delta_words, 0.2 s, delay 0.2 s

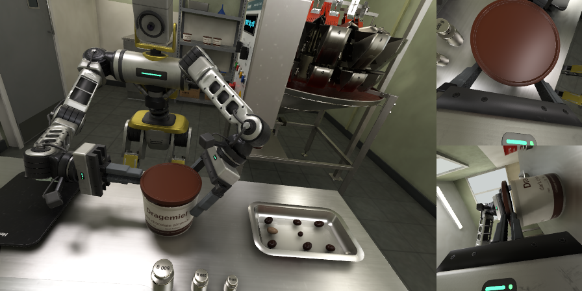R -135 337 403, 100 0 -5, 0 100 0, 8. L -8 375 414, -57 81 -15, -26 0 96, 110. Camera 1355, 7 50 87, 99 -15 0

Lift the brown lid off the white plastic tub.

R up 6 tipaway 0 close 2 L right 0
